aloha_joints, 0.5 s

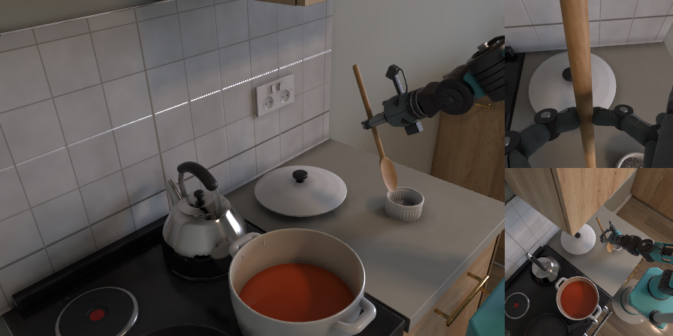R joints -13 -2 134 14 -7 99, 477 33 260, 84 -5 -54, -4 -100 3, 5, tips 0 -13 107, 19 73 119, 0 7 109, -19 65 122. Camera -37 840 693, 65 -57 -50, -68 -73 -5
[-0.235, -0.042, 2.336, 0.247, -0.130, 1.734, 0.04, 0.000, -0.013, 0.107, 0.019, 0.073, 0.119, 0.000, 0.007, 0.109, -0.019, 0.065, 0.122]

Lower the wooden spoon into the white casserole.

[-0.200, 0.124, 2.325, 0.575, -0.106, 2.063, 0.00, 0.000, 0.003, 0.099, 0.019, 0.074, 0.118, 0.000, -0.018, 0.085, -0.019, 0.065, 0.122]
